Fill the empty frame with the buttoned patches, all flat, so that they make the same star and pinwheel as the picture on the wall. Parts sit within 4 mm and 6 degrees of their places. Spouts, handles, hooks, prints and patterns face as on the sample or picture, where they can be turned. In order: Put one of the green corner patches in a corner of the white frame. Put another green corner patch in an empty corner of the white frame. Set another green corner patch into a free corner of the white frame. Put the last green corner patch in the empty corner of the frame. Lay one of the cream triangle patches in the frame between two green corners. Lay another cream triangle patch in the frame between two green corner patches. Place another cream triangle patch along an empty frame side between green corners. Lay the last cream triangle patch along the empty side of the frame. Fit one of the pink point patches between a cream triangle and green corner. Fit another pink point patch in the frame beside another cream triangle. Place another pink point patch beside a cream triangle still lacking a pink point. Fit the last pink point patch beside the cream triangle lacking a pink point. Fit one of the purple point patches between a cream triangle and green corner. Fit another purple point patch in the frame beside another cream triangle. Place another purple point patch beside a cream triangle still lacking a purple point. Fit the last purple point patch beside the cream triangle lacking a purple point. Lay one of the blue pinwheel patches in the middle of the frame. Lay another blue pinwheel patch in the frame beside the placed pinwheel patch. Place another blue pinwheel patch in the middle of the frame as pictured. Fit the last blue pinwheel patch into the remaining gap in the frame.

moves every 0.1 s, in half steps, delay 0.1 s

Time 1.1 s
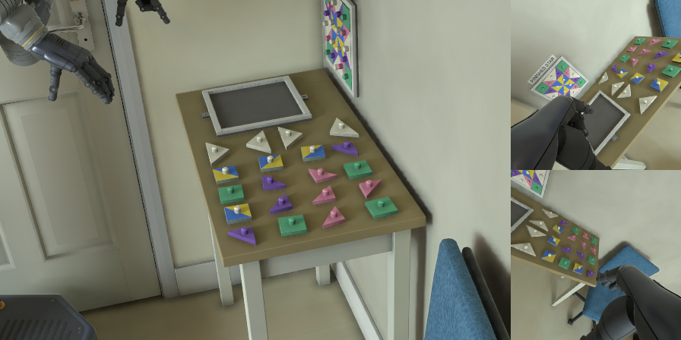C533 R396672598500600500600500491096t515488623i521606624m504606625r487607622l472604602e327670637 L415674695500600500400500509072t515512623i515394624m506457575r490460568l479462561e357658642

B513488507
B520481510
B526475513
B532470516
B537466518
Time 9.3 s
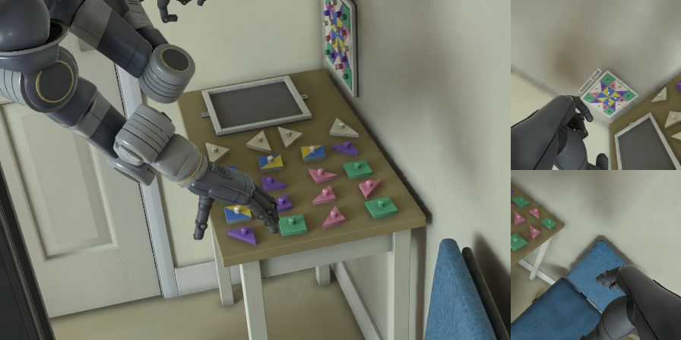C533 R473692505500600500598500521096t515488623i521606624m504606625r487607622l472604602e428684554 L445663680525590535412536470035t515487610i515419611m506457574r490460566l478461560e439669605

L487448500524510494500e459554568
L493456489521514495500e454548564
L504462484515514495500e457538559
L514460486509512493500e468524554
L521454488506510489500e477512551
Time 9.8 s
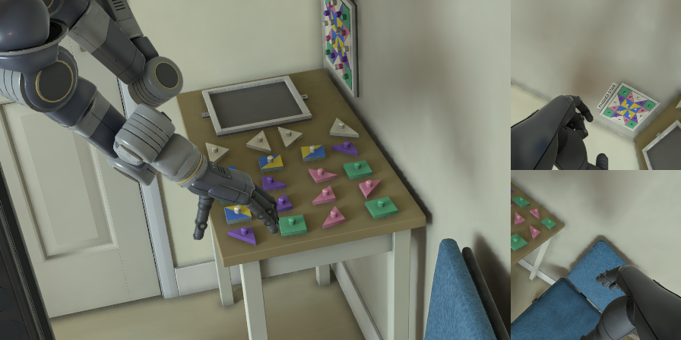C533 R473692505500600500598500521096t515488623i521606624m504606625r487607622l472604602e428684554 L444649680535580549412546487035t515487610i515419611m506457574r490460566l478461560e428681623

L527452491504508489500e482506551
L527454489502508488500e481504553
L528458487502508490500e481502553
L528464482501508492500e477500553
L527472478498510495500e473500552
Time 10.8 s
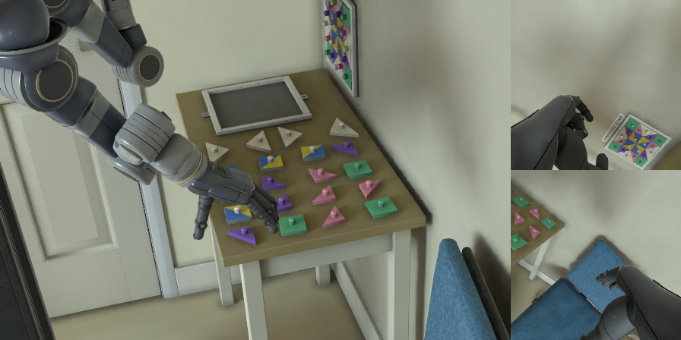C533 R473692505500600500598500521096t515488623i521606624m504606625r487607622l472604602e428684554 L460633670549577542416554500035t515487610i515419611m506457574r490460566l478461560e415682652

L513528475487506512500e457498538
L511534476487504512500e456498533
L506538477486502514500e457496531
L503544480486502516500e456494529
L500548481483500517500e456494527
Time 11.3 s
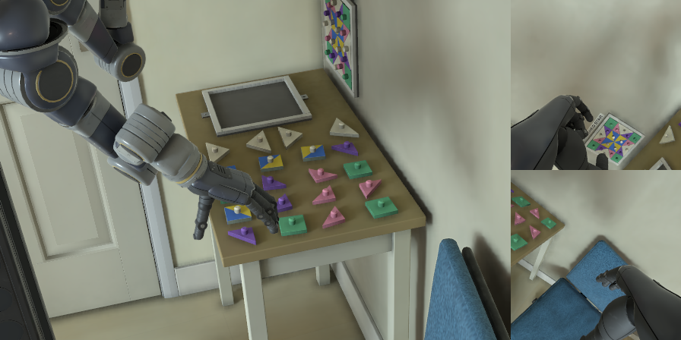C533 R473692505500600500598500521096t515488623i521606624m504606625r487607622l472604602e428684554 L463642664540586531410543498035t515487610i515419611m506457574r490460566l478461560e403681662

L495548483483498517500e458494523
L493548485483496517500e459494519
L490548486483496517500e462494516
L488546487485496518500e466494513
L488544487486494516500e468494512
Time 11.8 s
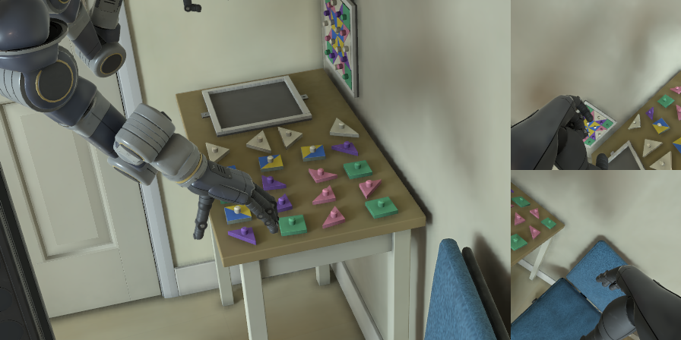C533 R473692505500600500598500521096t515488623i521606624m504606625r487607622l472604602e428684554 L462656659524596517404526490035t515487610i515419611m506457574r490460566l478461560e391680668

L486542486486494514500e469496510
L485538488489494513500e474496508
L486532491489494513500e478494507
L488526493490496511500e481494506
L488522493493496508500e483496505
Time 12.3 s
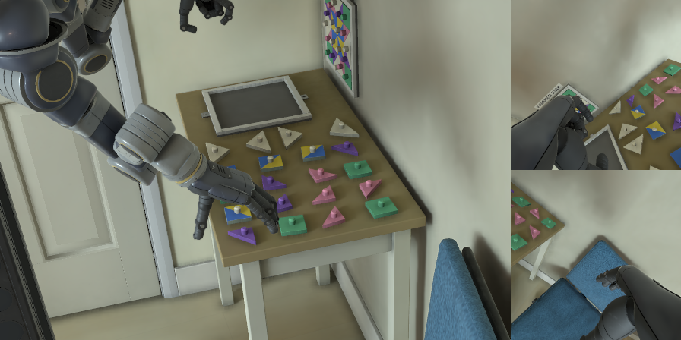C533 R473692505500600500598500521096t515488623i521606624m504606625r487607622l472604602e428684554 L458668656510599506402511482035t515487610i515419611m506457574r490460566l478461560e383679670

L489516494495496507500e489498502
L493510495496498505500e493498502
L495506496e496500501
hold
hold
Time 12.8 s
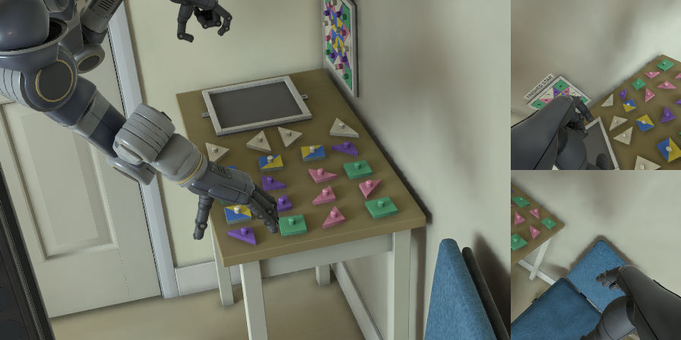C533 R473692505500600500598500521096t515488623i521606624m504606625r487607622l472604602e428684554 L456672655504600501402504479035t515487610i515419611m506457574r490460566l478461560e380678671

hold
hold
hold
L499498497
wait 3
R498506499e503504503 L499504497e501506503
R498518499e503516503 L499516497e501518503
R498532499e502532501 L499530497e502532501
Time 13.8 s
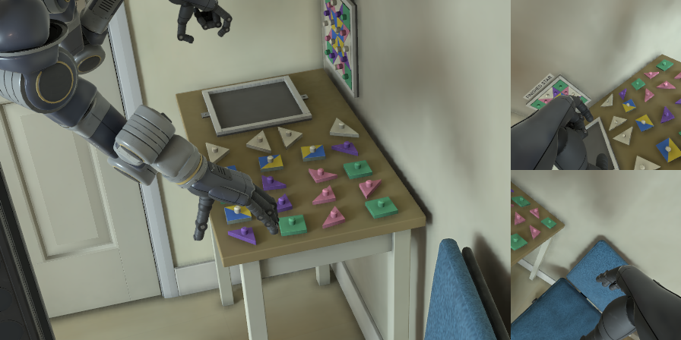C533 R473693505500600500598500521096t515488623i521606624m504606625r487607622l472604602e429684554 L456673655504600501402504479035t515487610i515419611m506457574r490460566l478461560e380679671

R499542497e497540501 L498542499e499542497
R499552497e490544503 L496552499e493550491
R498550499e490544503 L496550499e495548492
R498542499e497542501 L499542497e501544498
R499538497e500540500 L499538497e503540503
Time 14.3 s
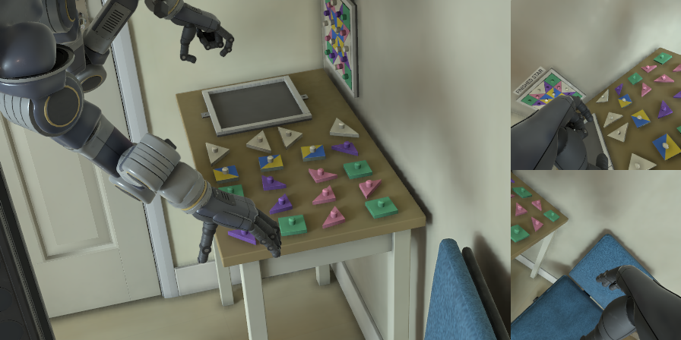C533 R473706505500600500598500521096t515488623i521606624m504606625r487607622l472604602e427695555 L456686655504600501402504479035t515487610i515419611m506457574r490460566l478461560e379691669

R499540497e500540500 L498538499e501540503
R499540497e500540500 L498538499e502540501
R498540499e500540500 L498538499e502540501
R498540499e499540502 L499540497e500540500
R498538499e500540500 L499538497e501538503
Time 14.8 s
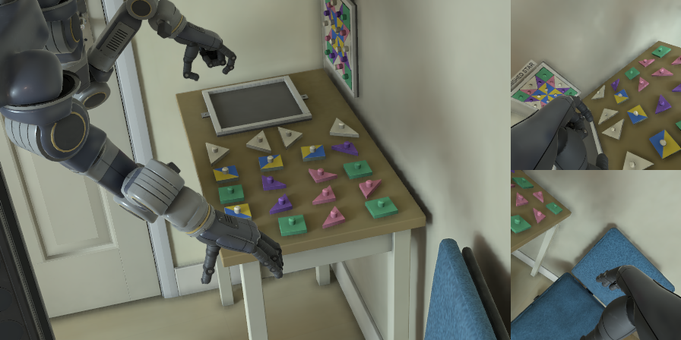C533 R473717505500600500598500521096t515488623i521606624m504606625r487607622l472604602e427706555 L456697655504600501402504479035t515487610i515419611m506457574r490460566l478461560e379702669

R499540497e500540500 L498538499e500540500
R497538497e500540500 L498538499e502540501
R498536499e503540499 L499536497e503538503
R498530499e510538497 L497528497e507532511
R498518499e511528498 L496516499e509520512
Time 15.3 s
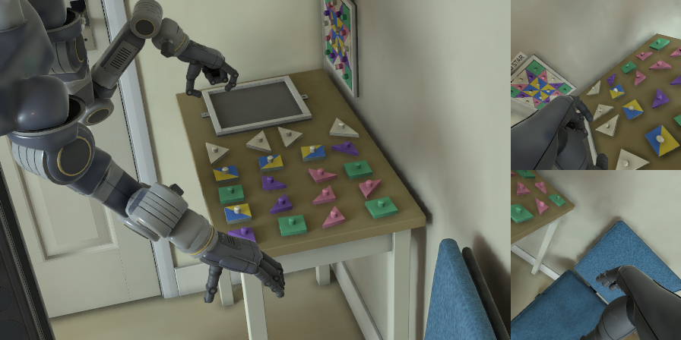C533 R473727505500600500598500521096t515488623i521606624m504606625r487607622l472604602e427717555 L456707654504600501402504479035t515487610i515419611m506457574r490460566l478461560e379713670

hold
R499500497
L499500497
hold
hold
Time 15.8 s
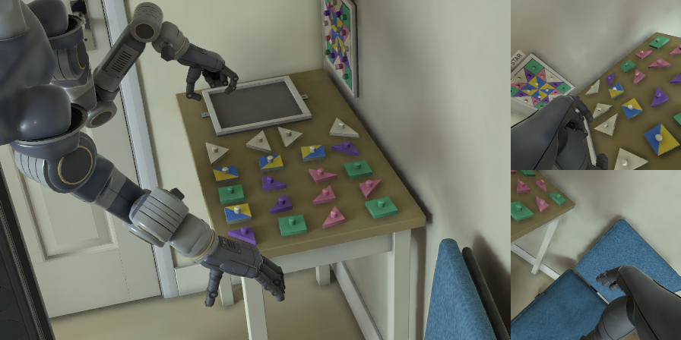C533 R473729505500600500598500521096t515488623i521606624m504606625r487607622l472604602e429720554 L456709654504600501402504479035t515487610i515419611m506457574r490460566l478461560e380715671

L510500495t501494496i501507496
L522500491t502488496i502512496
L541498485500496500500i501511497
L558498480500490500500t501490499
L577498475500488500500i501505500
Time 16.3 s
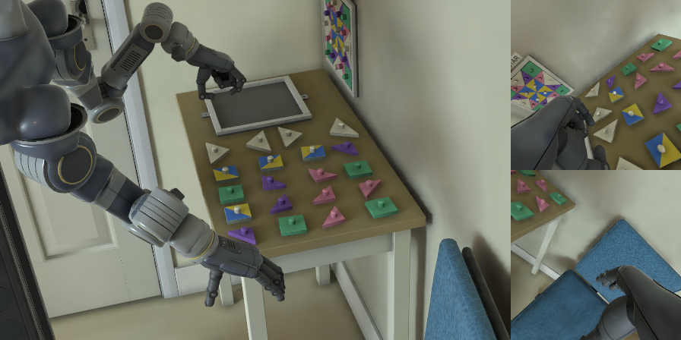C533 R473729505500600500598500521096t515488623i521606624m504606625r487607622l472604602e429720554 L463709652504600501403504477018t517477606i517431607m506457574r490460566l478461560e385714673

L587500472501486498500t500502499i501503499m500500499r500500499l501500499e584468509
L592500469501484498500t499505500i500502500m500499500e587466501
L592498469501484498500t500499500m500500501e586468491
L592498469501484498500t501497501m500500501e585468484
L592500469501484498500t501497500r500500501l500500501e580468478
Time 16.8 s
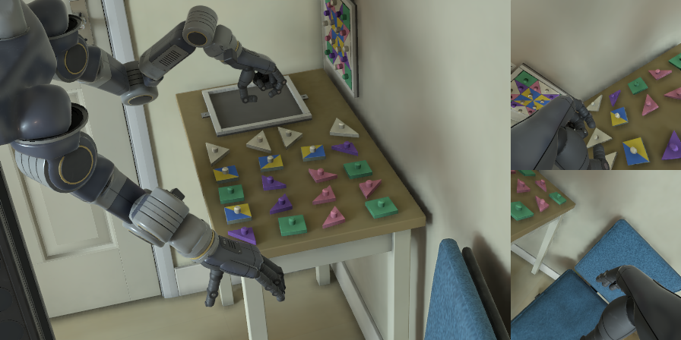C533 R473729505500600500598500521096t515488623i521606624m504606625r487607622l472604602e429720554 L488709645503600502407504464014t517474606i517434607m506456575r490460566l479461559e408705674

L592500469499484497500t500495498i501506498m500500498r500499499l500500499e579466471
L591498471499484497500t500499499i500501500m500500499r500499500l500500501
L593498472501484498500i500499501
L593500472500486500500t500501501m500500501r500500501l500500501
L589508472500486500500
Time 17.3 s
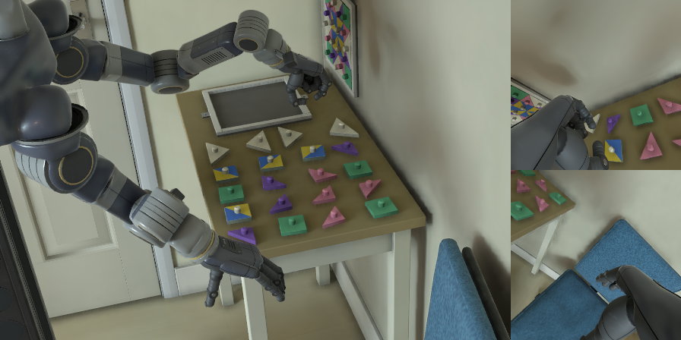C533 R473729505500600500598500521096t515488623i521606624m504606625r487607622l472604602e429720554 L514709637503600502413504450011t517472606i518435608m506457573r490459566l479461560e430695665

L583522475501484498500
L569548480501484498500e537486452
L552572485501484498500e521500459
L535588491501484498500e512514462
L524596494501484498500
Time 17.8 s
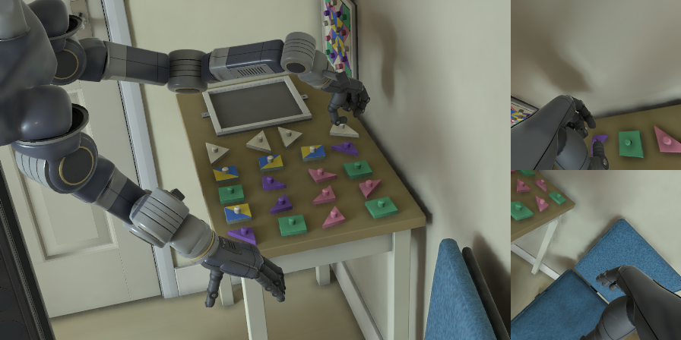C533 R473729505500600500598500521096t515488623i521606624m504606625r487607622l472604602e429720554 L533721631503600503421504438011t517471606i518435608m506457574r490460566l479461560e443690651

L514596497501486498500
L507588498501488498500
L503564499501490498500
L500540500498492499500
L497518501
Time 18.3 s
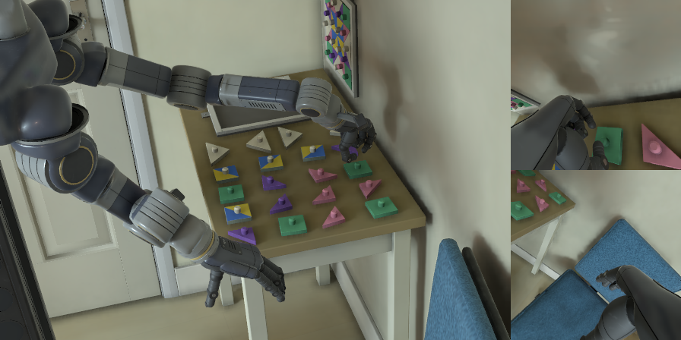C533 R473729505500600500598500521096t515488623i521606624m504606625r487607622l472604602e429720554 L537743630503600503429505430011t517471606i518435608m506457574r490460566l479461560e443695643

hold
hold
L498498499
L498500499
L496508501
L493518502
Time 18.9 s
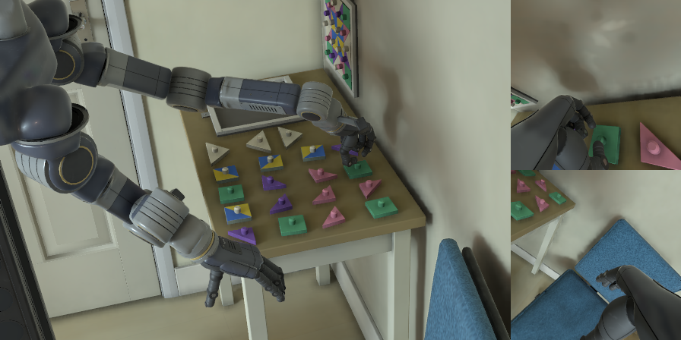C533 R473729505500600500598500521096t515488623i521606624m504606625r487607622l472604602e429720554 L537745630503600503430504429011t517471606i518435608m506457574r490460566l479461560e443696642

L493522502
L496520501t500496500i500504500
L497514501t500495500i500505500
L497508501i500505500
L498502499i500505500
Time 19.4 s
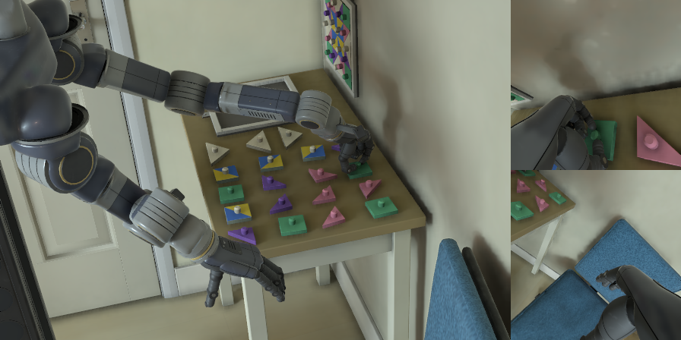C533 R473729505500600500598500521096t515488623i521606624m504606625r487607622l472604602e429720554 L536750630503600503430504429007t517468606i518438608m506457574r490460566l479461560e442698641

Lt500499500i500503500
Lt500502499i500502499r500500499l500500499
Lm500500498r500500498l500500498
Lt501499499i501503499m500500497r500500497l500500497
Lm500500497r500500497
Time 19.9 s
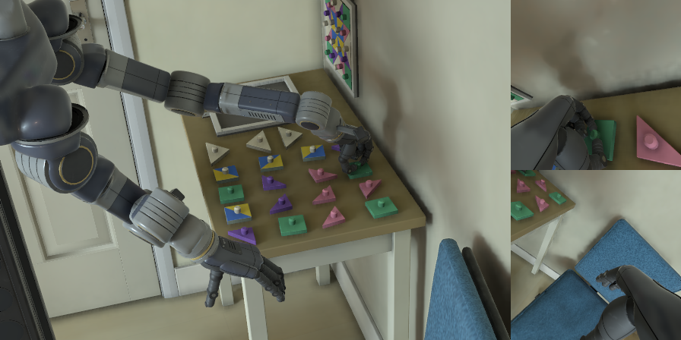C533 R473729505500600500598500521096t515488623i521606624m504606625r487607622l472604602e429720554 L536750630503600502430504429005t517468606i518441608m506457574r490460565l478461559e442698641

Lt500498500m500500498
Lm500500498l501499499
hold
hold
hold
L499500502
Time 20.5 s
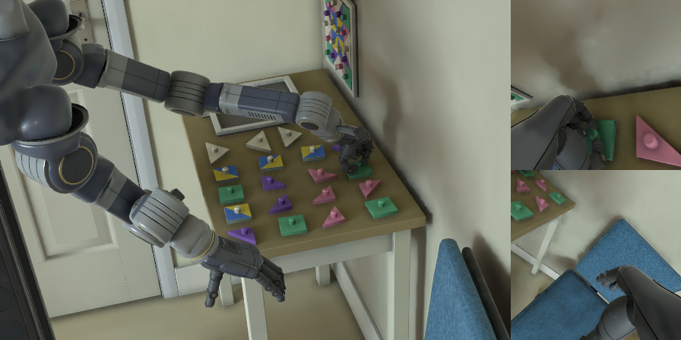C533 R473729505500600500598500521096t515488623i521606624m504606625r487607622l472604602e429720554 L536750630503600503430504429003t518467606i519442608m506457569r490460562l479460556e442698641

hold
hold
L497492501
L497482503
L494466511e502488518
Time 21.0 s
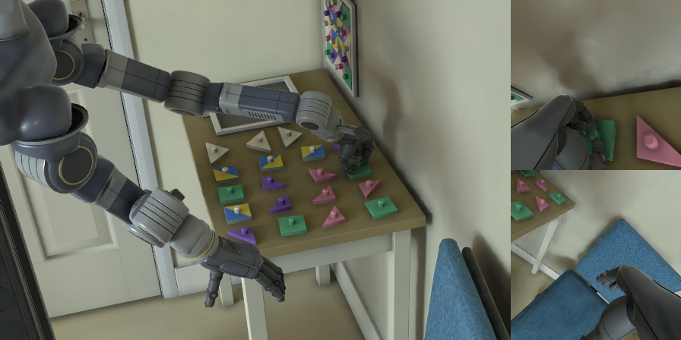C533 R473729505500600500598500521096t515488623i521606624m504606625r487607622l472604602e429720554 L536750631503600503430504429003t518467606i519442608m506457569r490460562l479460556e442698641

L488454521
L479454548
L470462572
L464478589
L462492593e457512555
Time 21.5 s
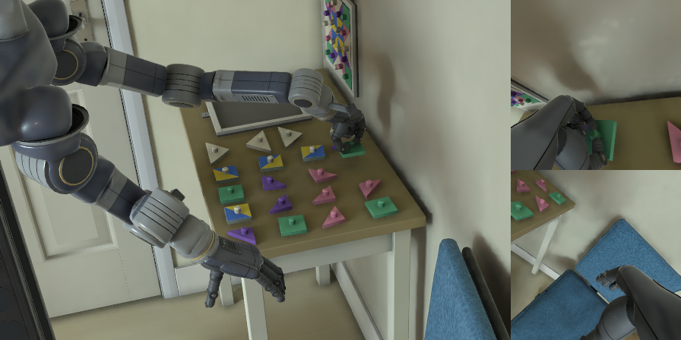C533 R473729505500600500598500521096t515488623i521606624m504606625r487607622l472604602e429720554 L532740641503600503430504429003t518467606i519442608m506457569r490460562l479460556e438698651

L462498595502498501500e456510552
L462498593e454510545
L462500593e453512541
L462500593e455508537
L462500595e456506533
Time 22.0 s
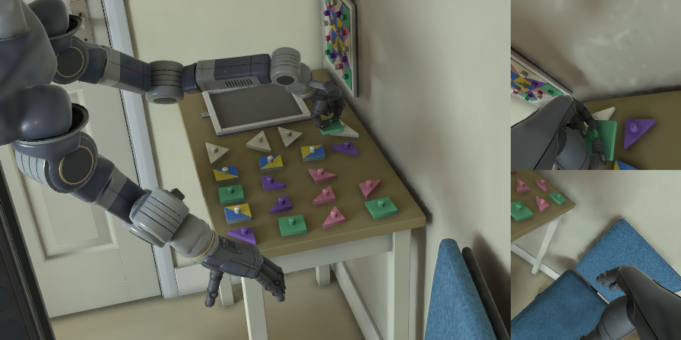C533 R473729505500600500598500521096t515488623i521606624m504606625r487607622l472604602e429720554 L522739667503600503430504428003t518467606i519442608m506457569r490460562l479460556e426701665

L462498595500498500500e457504531
L461498592e460502528
L462498593e463500525
L462498593e466496524
L462498593e468494523
